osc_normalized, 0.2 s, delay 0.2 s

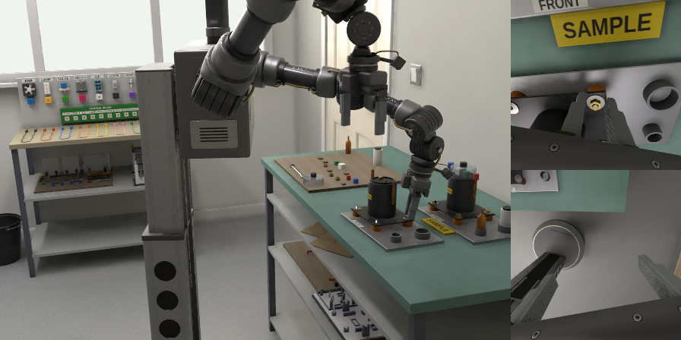R 389 -302 391, 0 0 -100, 50 -87 0, 110. L 587 48 48, -18 1 -98, -3 -100 -1, 26. Base. Camera 199 -1598 666, -4 96 -28, 100 3 -3

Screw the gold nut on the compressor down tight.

[0.000, 0.000, 0.000, 0.000, 0.000, 0.000, -1.00, 0.000, -0.006, -0.005, -0.003, -0.002, -0.300, 0.84, 0.000, 0.000, 0.000]
